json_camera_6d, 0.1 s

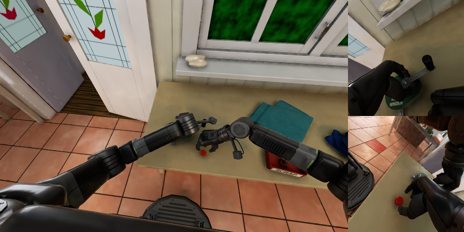R 148 162 673, 1 62 78, -99 -12 10, 26, tips 15 18 124, 15 75 126, 6 44 74, -10 41 66, -22 40 59. L 71 62 730, 9 59 80, 11 80 -60, 26, tips 15 -26 124, 25 -67 125, 5 -68 126, -10 -43 56, -22 -42 51. Base. Head 7 51. Camera 680, 0 -62 -79
{"right": {"position": [0.148, 0.162, 0.673], "rotation": [-0.156, 0.776, -0.611, -0.988, -0.119, 0.101], "gripper": 0.026, "thumb": [0.015, 0.018, 0.124], "index": [0.015, 0.075, 0.126], "middle": [0.006, 0.044, 0.074], "ring": [-0.010, 0.041, 0.066], "little": [-0.022, 0.040, 0.059]}, "left": {"position": [0.071, 0.062, 0.730], "rotation": [0.990, -0.140, -0.007, 0.108, 0.795, -0.596], "gripper": 0.026, "thumb": [0.015, -0.026, 0.124], "index": [0.025, -0.067, 0.125], "middle": [0.005, -0.068, 0.126], "ring": [-0.010, -0.043, 0.056], "little": [-0.022, -0.042, 0.051]}, "base": [0.000, 0.000, 0.000], "head": [0.121, 0.889]}

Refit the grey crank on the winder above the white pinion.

{"right": {"position": [0.147, 0.172, 0.686], "rotation": [-0.078, 0.782, -0.618, -0.997, -0.058, 0.052], "gripper": 0.026, "thumb": [0.015, 0.019, 0.125], "index": [0.015, 0.075, 0.126], "middle": [0.006, 0.044, 0.074], "ring": [-0.010, 0.041, 0.065], "little": [-0.021, 0.040, 0.059]}, "left": {"position": [0.071, 0.064, 0.733], "rotation": [0.990, -0.139, -0.005, 0.108, 0.793, -0.599], "gripper": 0.028, "thumb": [0.015, -0.025, 0.124], "index": [0.025, -0.069, 0.125], "middle": [0.005, -0.069, 0.125], "ring": [-0.010, -0.043, 0.055], "little": [-0.021, -0.041, 0.052]}, "base": [0.000, 0.000, 0.000], "head": [0.119, 0.889]}
